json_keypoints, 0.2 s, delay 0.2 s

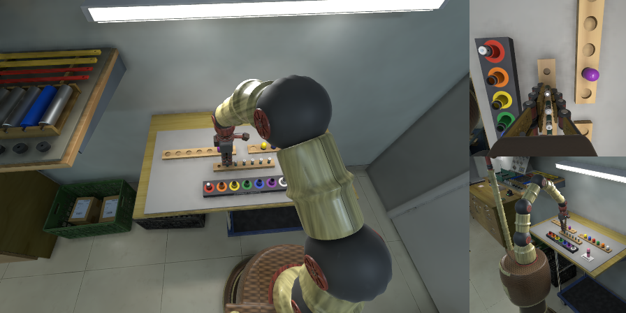R 544 246 78, 0 -1 -100, 99 12 0, 12. Camera 49 197 860, 55 1 -83, 3 -100 0
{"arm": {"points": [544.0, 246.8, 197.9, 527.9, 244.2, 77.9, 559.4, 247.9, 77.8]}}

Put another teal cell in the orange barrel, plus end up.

{"arm": {"points": [541.8, 247.0, 217.7, 531.3, 245.1, 97.7, 551.5, 247.5, 97.6]}}
